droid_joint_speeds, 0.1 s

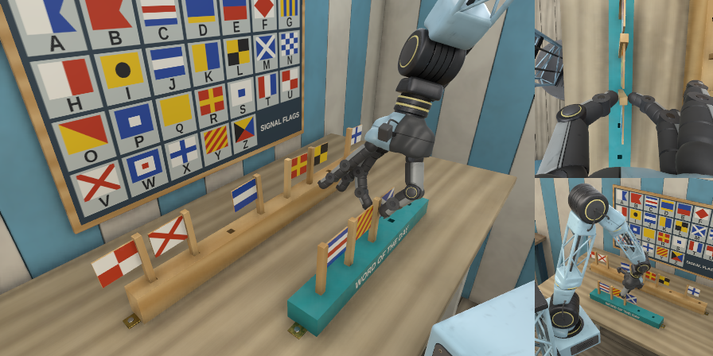R joints 27 11 27 138 24 39 -44, 449 82 128, -8 35 -94, 92 39 7, 15, tips 0 -22 175, 30 108 170, 0 17 178, -30 97 175. Torso joints 506. Base. Camera 8 474 476, 83 -31 -46, -37 -93 -4

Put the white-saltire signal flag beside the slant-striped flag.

[0.00, 0.00, 0.00, 0.00, 0.00, 0.00, 0.00, 0.82, 0.000, 0.000, 0.000, 0.000, 0.065, -0.054, 0.000, 0.000, 0.000, 0.000, 0.028, -0.018, 0.000, 0.000, 0.000, 0.00]
